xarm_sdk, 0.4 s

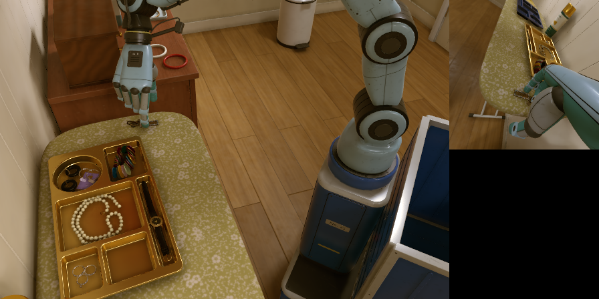R 773 314 23, 2 -3 -100, -40 92 -4, 52, tips 18 8 148, 17 104 149, 7 52 88, -12 48 79, -25 46 71. Camera 249 901 667, 32 -61 -72, -88 -47 0
arm.set_servo_cartesian([773.0, 313.6, 23.1, -178.0, 0.1, -156.4])
arm.set_gripper_position(386)
arm.move_thumb(18.1, 8.0, 148.1)
arm.move_index(17.4, 103.7, 149.1)
arm.move_middle(7.3, 51.8, 88.4)
arm.move_ring(-11.8, 47.8, 78.9)
arm.move_little(-25.0, 46.1, 71.0)

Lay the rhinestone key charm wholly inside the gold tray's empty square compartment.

arm.set_servo_cartesian([772.4, 316.9, 24.8, -178.4, 0.0, -154.9])
arm.set_gripper_position(344)
arm.move_thumb(18.1, 12.5, 146.1)
arm.move_index(17.9, 98.2, 145.1)
arm.move_middle(7.3, 51.8, 88.8)
arm.move_ring(-11.9, 47.8, 78.4)
arm.move_little(-24.7, 46.0, 71.1)
